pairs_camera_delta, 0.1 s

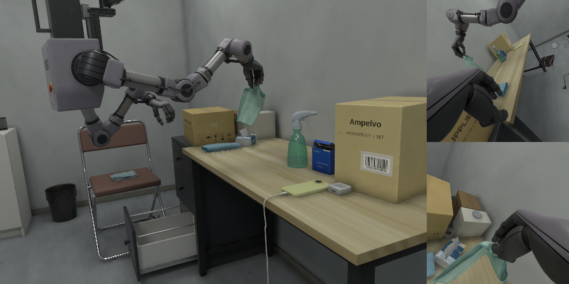R 185 -269 1545, 17 90 40, 44 -43 79, 2, tips 15 41 122, 21 57 125, 5 58 124, -11 53 121, -30 54 109. L -252 -107 1688, 32 95 2, -79 25 56, 32, tips 15 -23 124, 23 -70 126, 5 -70 125, -13 -71 122, -33 -71 109. Base. Camera 1108, -6 -98 -19

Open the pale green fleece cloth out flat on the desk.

R: position x=+0 y=+0 z=+0 grip=-2 thumb thumb_x=+1 thumb_y=+8 thumb_z=-3 index index_x=-1 index_y=-6 index_z=-2 middle middle_x=+0 middle_y=-1 middle_z=-1 ring ring_x=+0 ring_y=+0 ring_z=+0 little little_x=+0 little_y=+0 little_z=+0 | L: position x=+0 y=+0 z=+0 grip=+1 thumb thumb_x=+0 thumb_y=+0 thumb_z=+0 index index_x=+0 index_y=+0 index_z=+0 middle middle_x=+0 middle_y=+0 middle_z=+0 ring ring_x=+0 ring_y=+0 ring_z=+0 little little_x=+0 little_y=+0 little_z=+0 | base forward=+0 left=+0 turn_left=+0.0
